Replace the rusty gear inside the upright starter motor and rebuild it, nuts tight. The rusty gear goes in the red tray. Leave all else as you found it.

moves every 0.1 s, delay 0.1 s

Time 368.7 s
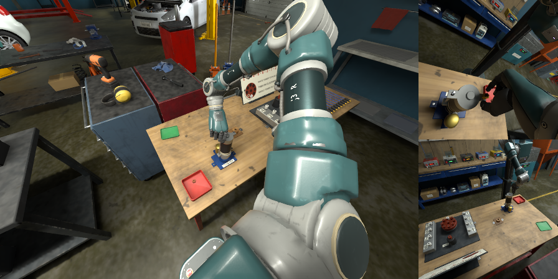C550 R516623351500600500526500404014t515527625i515567625m507544574r490540566l478540559e547520330 E462550

R501499498500445500500e489500502
R500499498500464500500
hold
hold
hold
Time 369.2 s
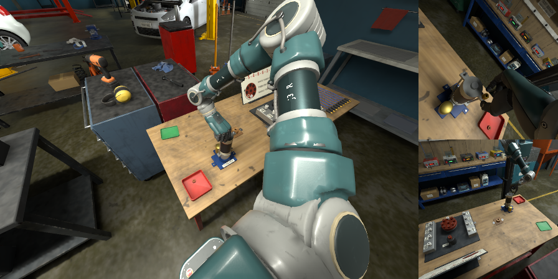C550 R516623351499600500578500437014t515527625i515567625m507544574r490540566l478540559e543521331 E462550

hold
R499499498t500503500i500498500
Rt500506500i500496500
Ri500496500
Rt500505500i500496500
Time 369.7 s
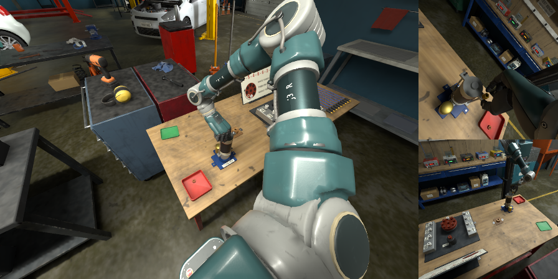C550 R516623351500600500577500437009t515530625i515565625m507544574r490540566l478540559e542521331 E462550

Rt500505500i500496500
Rt500501500i500495500
Rt500500499i500495500
Rt500499499i501495500
Ri501495500
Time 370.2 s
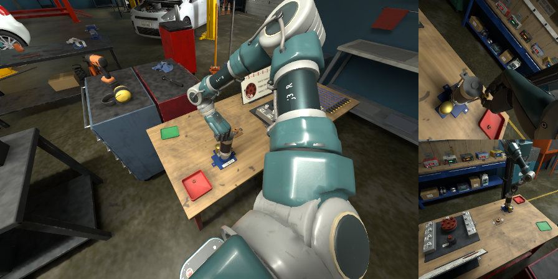C550 R516623351500600500577500437004t515532624i516559626m507544574r490540566l478540559e542521331 E462550

Rt500504499i500497499
Rt501510498i501494497m500500498r500500498l501500499
Rt502515496i502489495m500500497r500500497l501500497
R500499499500503500500
R500499498500522500500m500500497r500500497
R500499498501543500500t501512496m500500497r500500497l500500498
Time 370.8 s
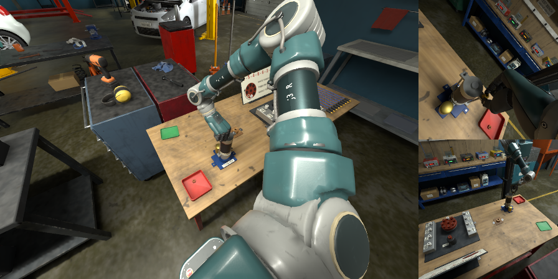C550 R516623351500600500577500436001t515534624i516557625m507544572r490540563l479540557e542521331 E462550

R500499499500556500500m500500497l500500498
R500499499500559500500m500500497r500500497l500501498e532513498
R500498499500559500500
R500498499501559500500t504511497i502488496m500500497r500501497l500501498
R500498499501559499500
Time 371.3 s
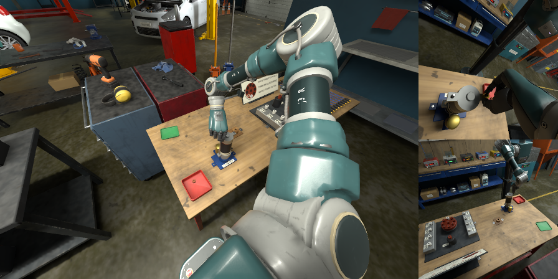C550 R516623351500600500499500400001t513535624i516557625m507544568r490540559l479540554e555525329 E462550

R500498499501559499500m500500497l500501498
R500499499501559500500
R500499498501559500500m500501498r500501499l500501498
R500499498501559500500
R499499498501560500500
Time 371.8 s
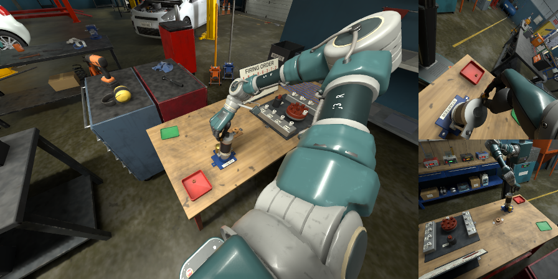C550 R515624351501600500415501448001t514535624i517558626m507544564r490541557l478542552e576525319 E462550

R500498498501560500500m500500499r499501499
R500498498501559500500
R500499498501559499500
R500499498501559499500
R501499498501559499500t504512496r500501500
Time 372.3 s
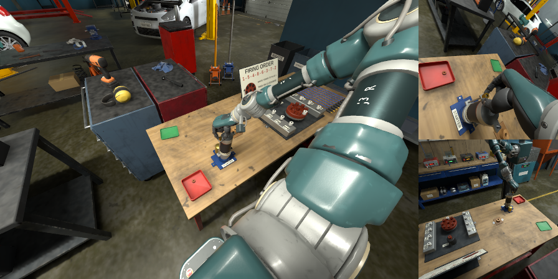C550 R514623351499600499411500545002t514534624i517557625m507545563r490542556l478542551e577511310 E462550

R501498498501559499500e461483511
R500498498501559499500e470497515
R500499497501558499500e482512519
R500499497501558499500e489523522
R500499497500558499500
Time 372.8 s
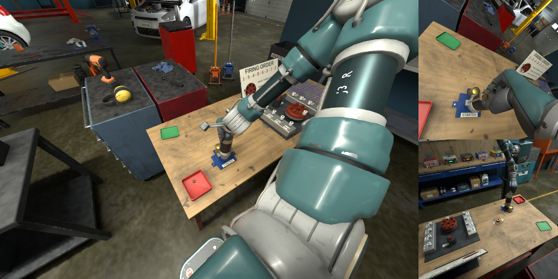C550 R515623351499600500492500600002t515534624i517556625m507545563r490543556l478542551e563506316 E462550

R499499497500559499500e481525524
R499498497500559500500
R499499497500559500500
R499498497500555500500
R498498498499536500500
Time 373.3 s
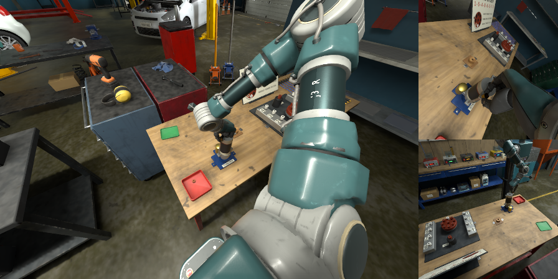C550 R516623351499600500581500559002t516534624i517557625m507545563r490543556l478542551e552516326 E462550

R499498498499515500500
hold
hold
hold
hold
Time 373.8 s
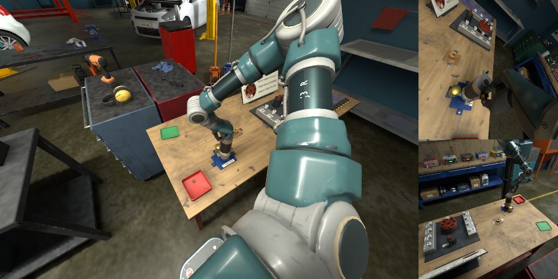C550 R516622351500600500595500530002t516534624i517557625m507545563r490543556l478542551e548518328 E462550

hold
R499498499
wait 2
R499498499501499500500t502509498i500491497
R499498499501494500500t501503499i500497499
R499498499500475500500t500499500i500501500
R500498499500455500500t500498500i501501500
R500499499500443500500t500498500i501501500
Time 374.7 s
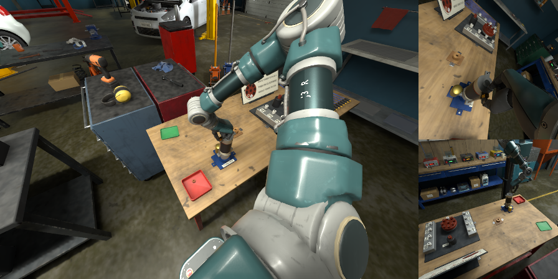C550 R516622351500600500590500543003t516534624i516559626m507545563r490543556l478542551e550517328 E462550

R500500498500441500500t500497500i500501500
R500500498500441500500t500494500i500506500m500500502r500499501l500499501e548499479
R500500498500442500500i499507500r500500503e547497474
R499499499501442500500t500497500m500499507r500499504l501498505e539492472
R498500499501441501500t499499500i499502500m499500506r500497505l501499504
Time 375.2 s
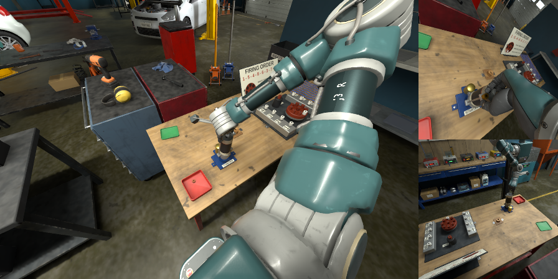C550 R515622351500600499513501599012t516527624i516564626m507545564r490542557l478541551e569515319 E462550

R499499499500441501500t499500500m499500506r500498506l501499506e516486478
R500499499500441500500m500500502
R500499499500442500500m500500502r500501503l500499504
R500499499500442500500m500500502r500500502l500500502
R500499499500441500500l500500501
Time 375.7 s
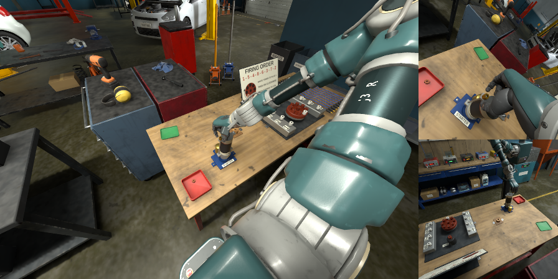C550 R514623351500600500422500563014t515526624i516567626m506544571r490541565l479539558e576509310 E462550

R500499499499441500500m500500502e492515517
R499500498499441501500
R500500498499441501500m500500502
R500499497499441500500e475520526
R499499497499441500500
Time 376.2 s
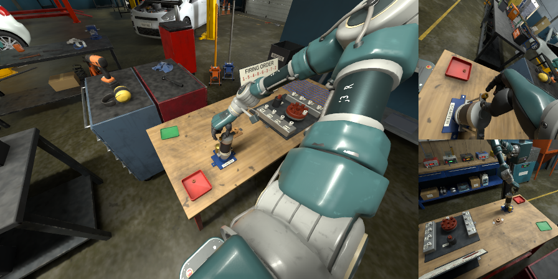C550 R514623351500600501406500467014t515526624i516567626m506544574r490540566l478539559e571516318 E462550

R498499497499441500500
R499499497499442500500
R500499497499442500500
R500499496499442500500
R500499496499441500500e467503509
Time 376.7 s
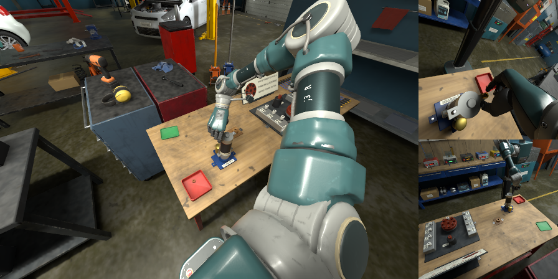C550 R515623351500600501478501402014t515526624i516567626m506544574r490540566l478539559e553521328 E462550

R500499497500441500500e476503506
R501500498500442500500e486504504
R501499499500446500500
R500499499500464500500
hold
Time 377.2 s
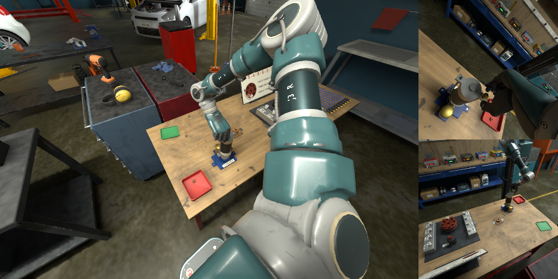C550 R516623351500600500570500429014t515526624i516567626m506544574r490540566l478539559e543521331 E462550

R500500498
hold
hold
hold
hold
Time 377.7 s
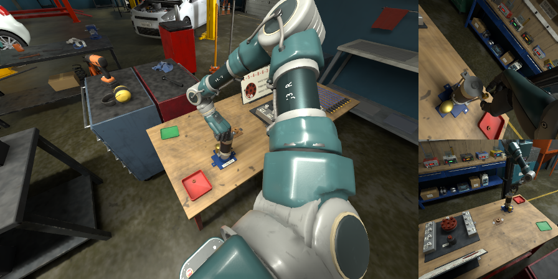C550 R516623351499600500579500439014t515526624i516567626m506544574r490540566l478539559e541520330 E462550

R500500498
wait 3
Rt500503500i500496500
Rt500505500i500494500
Ri500493500
Rt500504500i500493499
